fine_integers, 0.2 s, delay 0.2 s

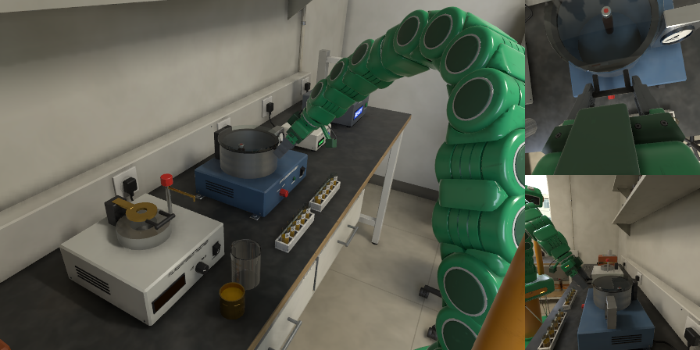R 752 102 182, 41 40 -82, 71 -70 1, 66. Camera -209 438 653, 84 -24 -49, -26 -97 2
75231,10172,18176,-25803,-10810,-8263,6592

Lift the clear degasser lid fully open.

75598,10500,22253,-25502,-10692,-8684,5857
